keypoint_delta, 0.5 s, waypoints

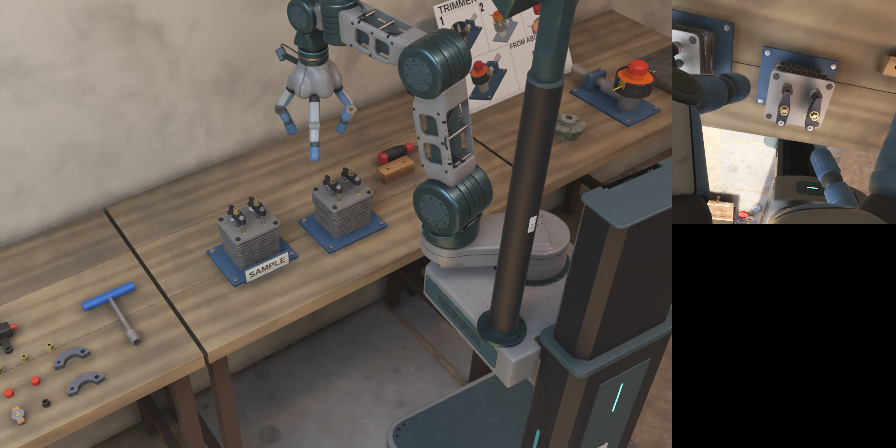R -60 939 1379, 0 100 0, 100 0 0, 81, tips 0 -50 158, 124 0 138, 0 50 158, -124 0 138. Base. Camera 2018, -1 66 75, 100 2 0

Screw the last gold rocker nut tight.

done
